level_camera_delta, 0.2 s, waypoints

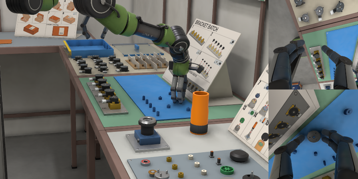R 178 487 1580, 1 100 -1, -37 0 -93, 46, tips 0 -32 145, 12 31 147, -12 31 146. L -164 320 1934, 0 100 0, 100 0 -8, 46, tips 0 32 145, 12 -31 147, -12 -32 147. Base. Camera 1311, 0 28 96, 100 -2 0

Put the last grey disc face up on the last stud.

R500500500500500500490t500505500i500495500m500495500 L500500500500500500501t500501500i500500500m500500500 B500500500
